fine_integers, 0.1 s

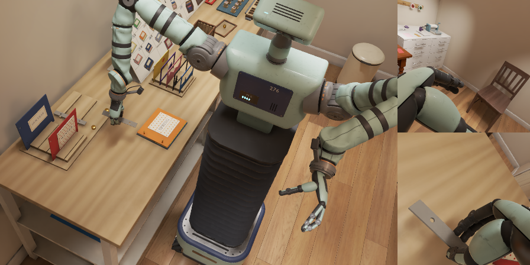R 178 -503 116, -34 -7 -94, 94 6 -35, 15, tips 13 25 105, 20 53 106, 6 53 105. L 498 206 497, 68 -58 -44, -61 -78 9, 81, tips 13 10 103, 18 -89 104, 3 -89 105. Base. Camera 1059 99 1322, -62 -18 -76, -41 90 11
17821,-50346,11558,-19834,-21263,4316,1549,1274,2455,10458,1973,5254,10555,591,5273,10538,49791,20582,49744,22552,-7089,13526,8060,1270,1026,10333,1784,-8898,10428,341,-8947,10526,0,0,0

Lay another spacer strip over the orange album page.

17171,-44949,9383,-20083,-20816,4237,49,1362,3498,10179,1904,4695,10452,543,4776,10349,49738,20573,49771,22543,-7087,13527,8060,1269,1025,10334,1784,-8896,10429,341,-8945,10527,-2,-1,5
